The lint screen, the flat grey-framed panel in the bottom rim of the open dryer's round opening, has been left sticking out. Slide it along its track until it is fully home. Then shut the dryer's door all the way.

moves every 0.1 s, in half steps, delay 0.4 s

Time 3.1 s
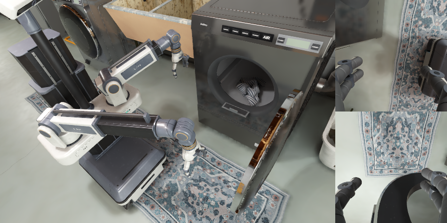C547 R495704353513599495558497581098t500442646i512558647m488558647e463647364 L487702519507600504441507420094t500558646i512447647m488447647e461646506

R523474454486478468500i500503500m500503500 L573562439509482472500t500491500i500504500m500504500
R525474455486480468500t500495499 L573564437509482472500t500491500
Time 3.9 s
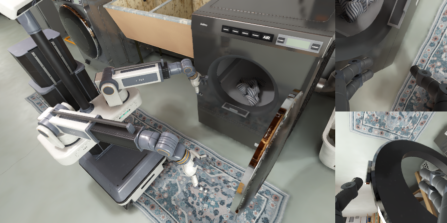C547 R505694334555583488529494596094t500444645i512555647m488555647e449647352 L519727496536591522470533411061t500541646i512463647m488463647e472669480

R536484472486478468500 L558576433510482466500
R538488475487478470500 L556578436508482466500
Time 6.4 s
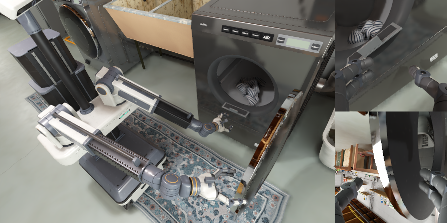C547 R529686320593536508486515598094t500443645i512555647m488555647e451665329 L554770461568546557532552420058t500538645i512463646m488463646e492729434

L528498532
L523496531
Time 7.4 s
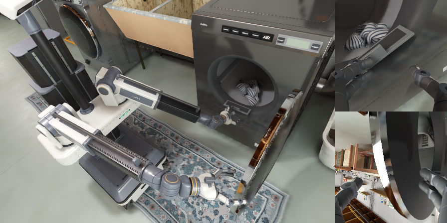C547 R529686320593536508486515598094t500443645i512555647m488555647e451665329 L568773476568546557532552421057t500538645i512465646m488463646e506732446

L508496513
R498496502 Li500494502
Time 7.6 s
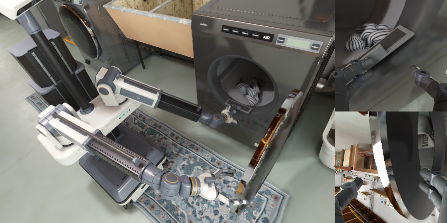C547 R529686320593536508486515598094t500443645i512555647m488555647e451665329 L570773479568546557532552421057t500538645i512465646m488463646e508732448

Li500492503
Li500491503
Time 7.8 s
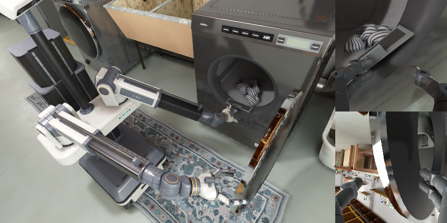C547 R529686320593536508486515598094t500443645i512555647m488555647e451665329 L572773480568546557532552421057t500538645i512465646m488463646e509733450

R500498500 L507498507498502502500t500503500i500486503m500496500
R506500499502500500500 L505492505t500512500i500475502m500488500
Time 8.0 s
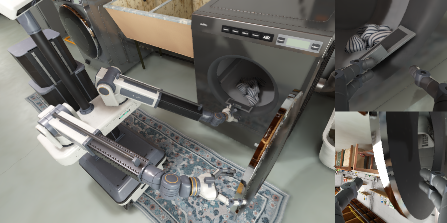C547 R528686320593536508486515598094t500443645i512555647m488555647e450665329 L572773481568545557532552421056t500538645i512467645m488463646e509733450

R512502502504502499500 L499484504497502505500t500520500i500462499m500480500
R524508508506502497500 L489468504493500505500t500525500i500451495m500477500
R531514513506502497500 L478452504489498508500t500527500i500442490m500477501
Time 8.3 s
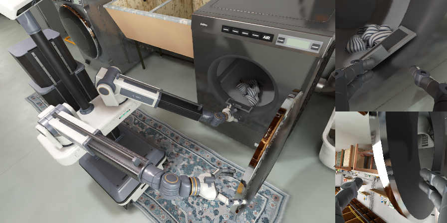C547 R528686320593536508486515598094t500443645i512555647m488555647e450665329 L572773481568545558533552421056t500538645i512468645m488463646e509733450

R529516517506500497500 L468438503488498510500i500457490m500485501
R526514520506500497500 L458428493486498511500t500510500i500494500m500489500
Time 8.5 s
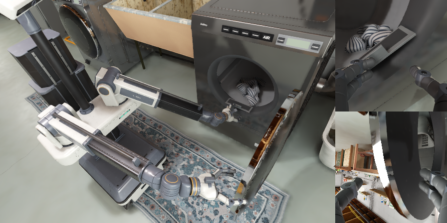C547 R529687320593536508486514598094t500443645i512555647m488555647e451665329 L572773481568546557532552421061t500541645i512467646m488460646e509732450

R518512521 L450414492484496511500t500503499i500512506m500494499
R510510523504498499500 L444406493480496512500i500514507
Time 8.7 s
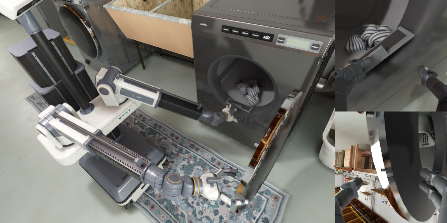C547 R531687320593535508487512598094t500443645i512555647m488555647e453666329 L571770480567548556531551420090t500556646i512452648m488446647e508729450

R496506525506496501500 L440400494480498514500i500509504
R484502527507492503500 L439396498480498514500t500501500
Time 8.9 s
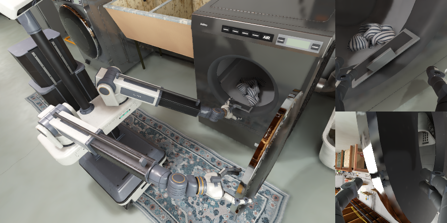C547 R535690322594534509487510599094t500443645i512555647m488555647e456669330 L568765481565552555530548418126t500572646i512413640m488432647e506722451

R476498526507490503500 L438394502478496514500m500499500
R470498527507490503500 L438394506478496512500
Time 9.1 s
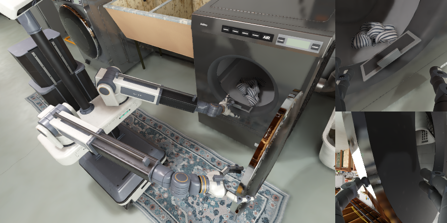C547 R537691324594533509487509599094t500443645i512555647m488555647e458670332 L563757480562558553530545416126t500575646i512417643m488428647e502712452

R465496530505490503500 L439398510478498512500i500501500
R461496531505490503500 L439400512480498512500
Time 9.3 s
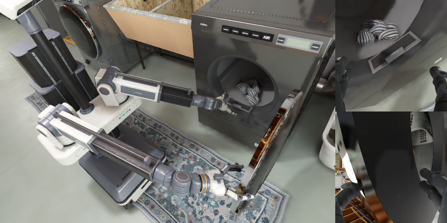C547 R537692327594533511486507599094t500443645i512555647m488555647e458671333 L557747479559564549529540413126t500575645i512424646m488427647e498700454

R457496536507488503500 L438400519479498510500
R452494541507488503500t500501500 L439402521479500510500
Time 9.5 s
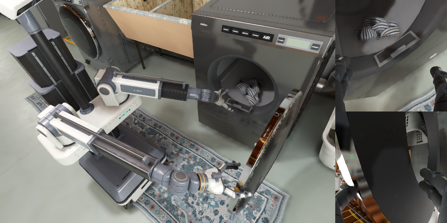C547 R535692329593534515483505598095t500442645i512555647m488555647e456671333 L551737479555570544528535410126t500575645i512425646m488426646e493688456

R447494547507486505500 L439406524479500508500
R442494554509484505500i500501500m500501500 L440408526479500508500
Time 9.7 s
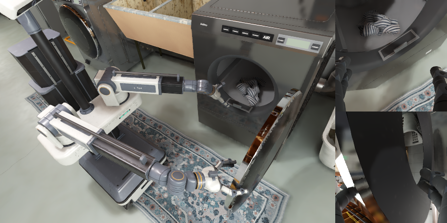C547 R532692332592535519479503598095t500443645i512555647m488555647e454671334 L544727480552576539527528408126t500575646i512426647m488426646e488677459

R437494561509484505500 L440410530481500507500
R433494570509484505500t500499501i500502500m500502500 L441410532481500505500
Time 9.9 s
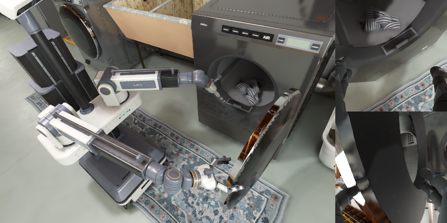C547 R528692336591535523476500597095t500443645i512555647m488555647e450670335 L538717481549581533527523406126t500575646i512426647m488426647e483667463

R428494581509482507500 L439414537481500505500
R428494589509480507500t500497500i500503500m500503500 L438416541480500503500
